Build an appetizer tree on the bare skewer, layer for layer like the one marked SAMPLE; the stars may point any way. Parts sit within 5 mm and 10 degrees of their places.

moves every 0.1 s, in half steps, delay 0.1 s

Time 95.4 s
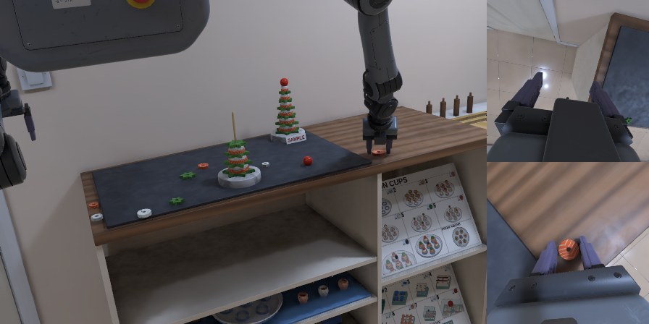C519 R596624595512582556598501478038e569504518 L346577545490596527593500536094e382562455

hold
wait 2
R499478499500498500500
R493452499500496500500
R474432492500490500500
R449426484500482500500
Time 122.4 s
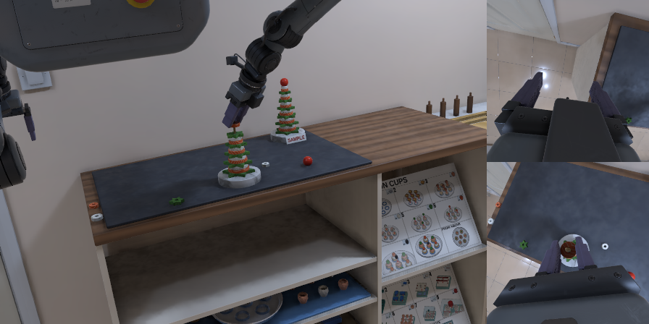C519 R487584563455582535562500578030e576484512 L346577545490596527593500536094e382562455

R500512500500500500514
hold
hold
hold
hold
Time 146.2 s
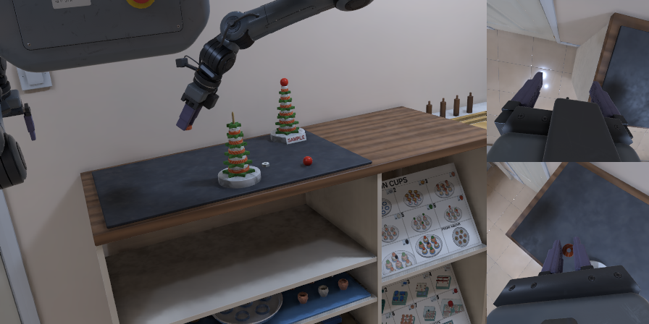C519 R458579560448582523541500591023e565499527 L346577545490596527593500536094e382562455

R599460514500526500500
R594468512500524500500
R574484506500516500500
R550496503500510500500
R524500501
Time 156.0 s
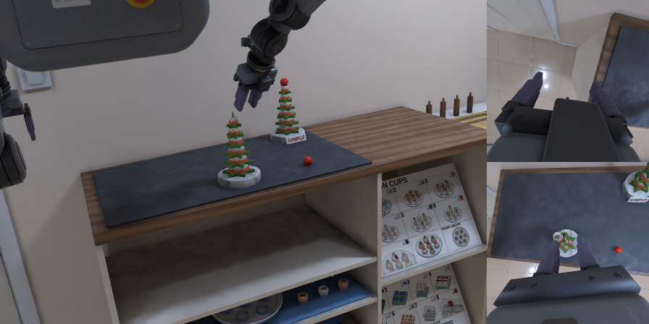C519 R500572560467582547582500557035e580472502 L346577545490596527593500536094e382562455

R587544527500508500500
R580552532500508500500
R576558533500508500500
R568564536500506500500
R563568538501506499500
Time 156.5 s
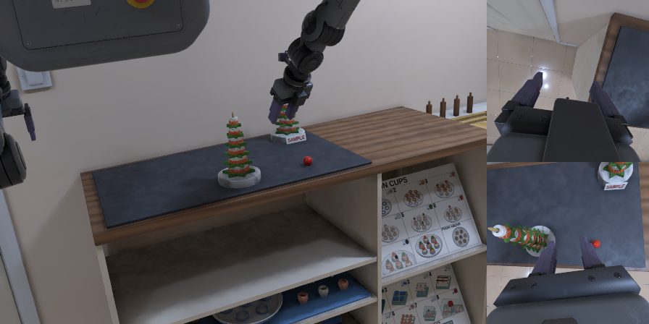C519 R523586569471582549586501550045e580470500 L346577545490596527593500536094e382562455

R556572539501508499500
R549576541500508500500
R538580536500506500500
R529578530
R519562518500504500500
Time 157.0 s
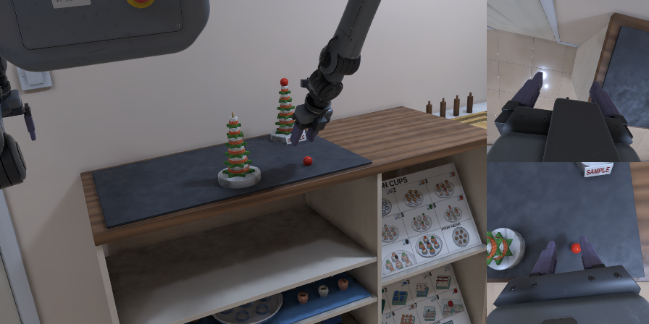C519 R536607579474582551589500546045e577484509 L346577545489596527593500536094e382562455

R509542508
R501522501
R501506499
hold
hold
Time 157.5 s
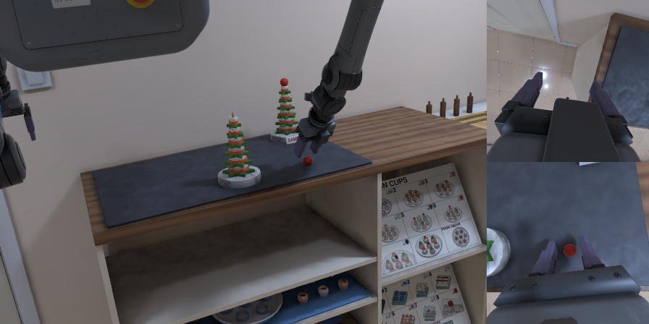C519 R538615581474582551590501544045e575492513 L346577545489596527593500536094e382562455

R500516500
R500532500
R500530500
R499518501
R501508501
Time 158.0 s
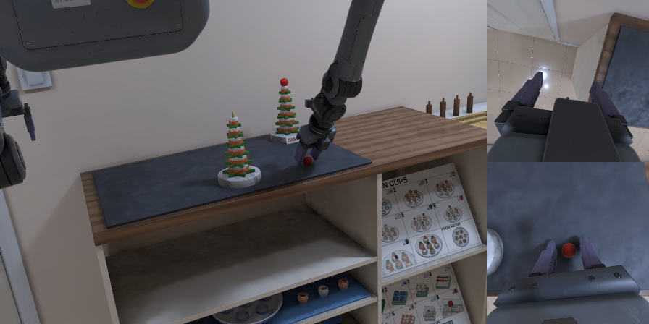C519 R538620581474582551590501544045e573495515 L346577545489596527593500536094e382562455

hold
hold
R500500500501500499478
hold
hold
hold
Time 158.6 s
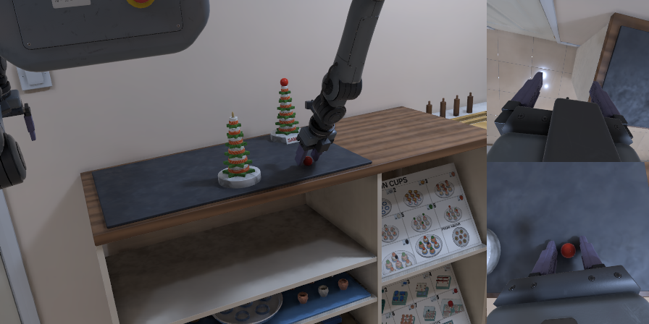C519 R538621581475582552590500544045e573496515 L346577545490596527593500536094e382562455

hold
hold
hold
hold
R499476499
R494448497
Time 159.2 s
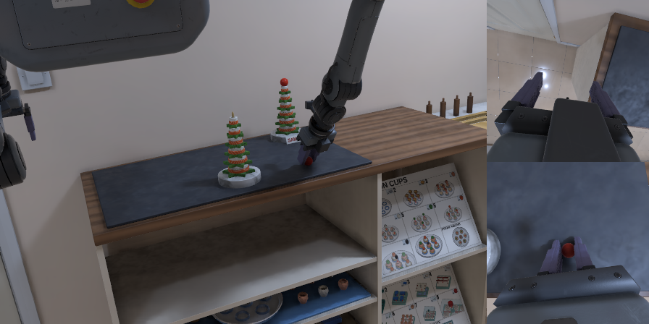C519 R538621581475582552590500544027e573496515 L346577545490596527593500536094e382562455

R483426495499502501500
R467412491499504501500
R453410486500504500500
R444414480500504500500
R439420478
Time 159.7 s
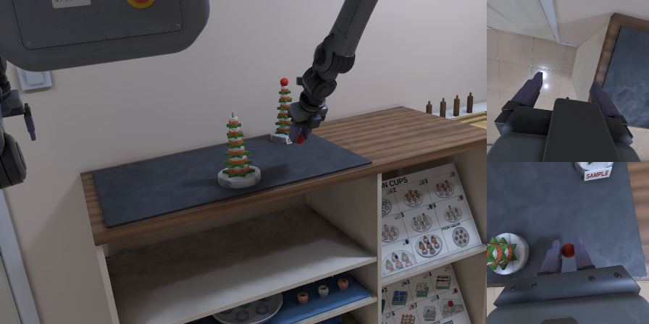C519 R532601579476582552591500542027e578482509 L346577545490596527593500536094e382562455

R436424478500502500500e509474473
R430428478500504500500e506484479
R426430477
R423436474499504501500
R420442474
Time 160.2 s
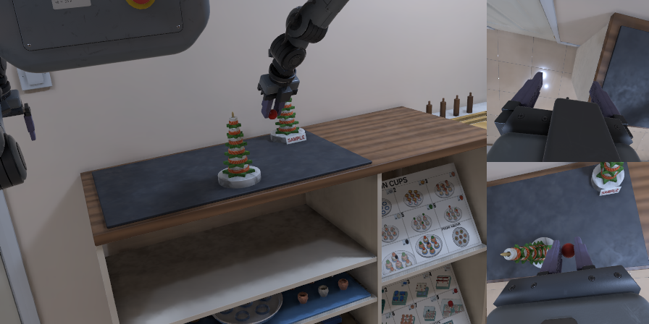C519 R513579572478582553592500539027e580474503 L346577545490596528593500536094e382562455

R414454474500502500500
R416468475
R432486479500502500500
R453500486
R477504492
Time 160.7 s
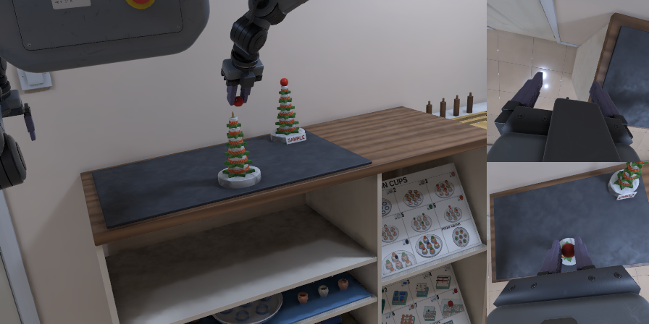C519 R491568565479582554593500537027e577482511 L346577545489596527593500536094e382562455

R493502499
hold
R500500500
hold
R501506499
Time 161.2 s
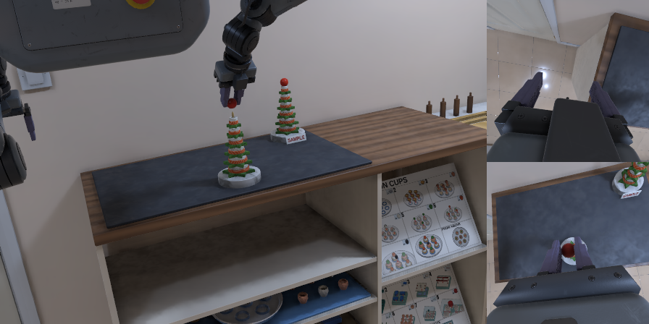C519 R488569564479582554593500537027e575485514 L346577545490596527593500536094e382562455

R500512500
R499518499
R499522499
R500522500
R501518501500500500515
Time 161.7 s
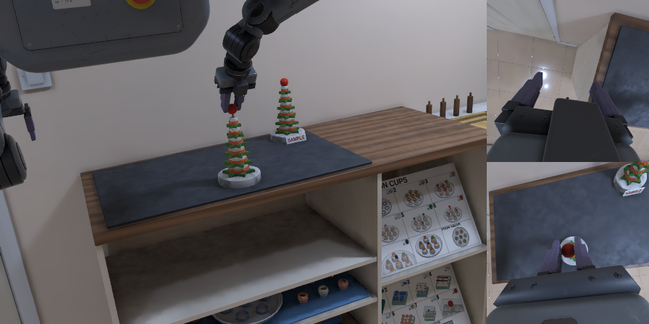C519 R488573564479582553593500537027e575486515 L346577545490596527593500536094e382562455

R500510500500500500514
hold
hold
hold
hold
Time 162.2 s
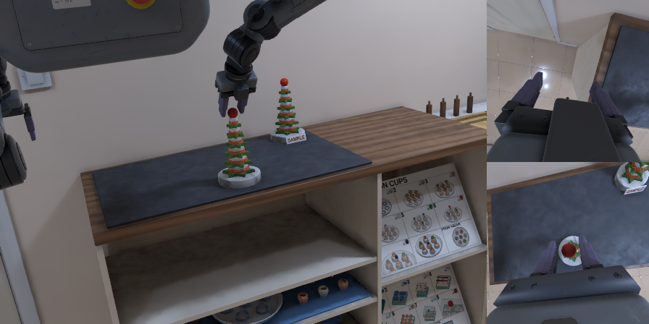C519 R488575564479582553593500537041e575487515 L346577545490596527593500536094e382562455

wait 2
R506480497
R514456497500500500540
R536438506500500500540
R556430517500500500540
R574438526499500499540
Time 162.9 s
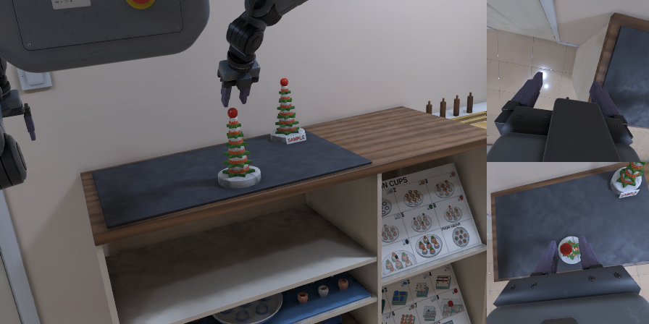C519 R492567564479582554593500537043e577480510 L346577545490596527593500536094e382562455

R584454530499500499536e519442422
R573472528
R552484521
R526494511
hold
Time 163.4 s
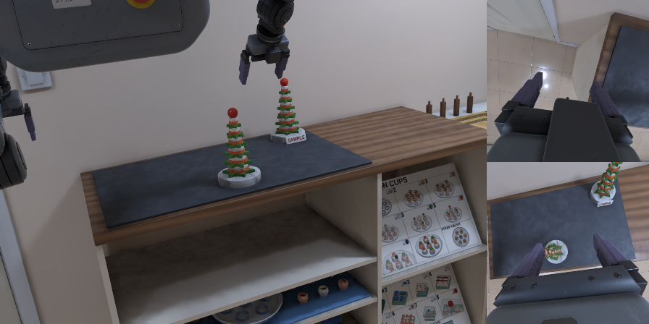C519 R511555571479582553593500536094e581467494 L346577545490596527593500536094e382562455

hold
R500500500
hold
hold
hold
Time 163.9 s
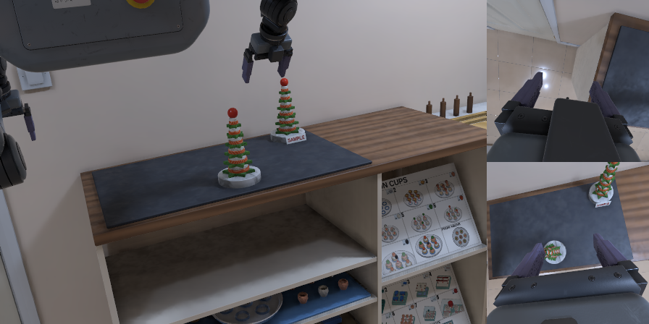C519 R512555572479582553593500537094e581466493 L346577545490596527593500536094e382562455

hold
hold
hold
hold
hold
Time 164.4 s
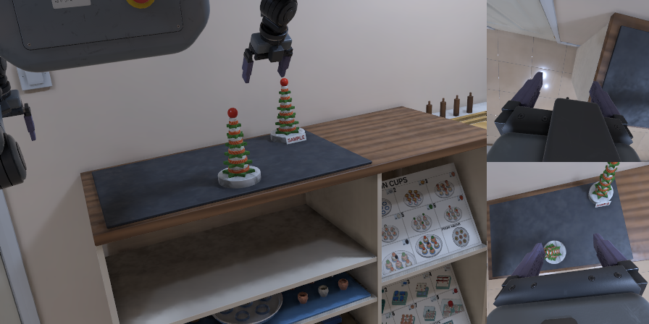C519 R512555572479582553593500536094e581466493 L346577545490596527593500536094e382562455

done
